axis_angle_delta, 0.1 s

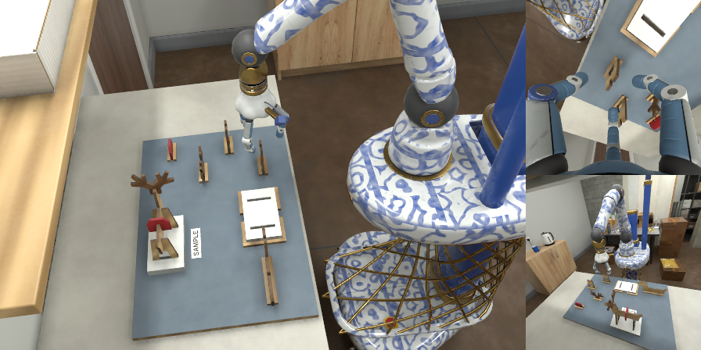R 431 -70 976, 0 -1 -100, 100 3 0, 69, tips 0 -49 147, 34 20 147, -34 20 147. Base. Camera 463 806 1858, -3 -65 -76, -99 10 -6

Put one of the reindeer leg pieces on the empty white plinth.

position: 0.2 0.1 -0.1; rotation: 0.10 -0.51 -0.86 1.0; gripper: 4.9; thumb: 0.0 1.2 0.0; index: -1.1 -0.6 0.0; middle: 1.1 -0.6 0.0
base: 0.0 0.0 0.0
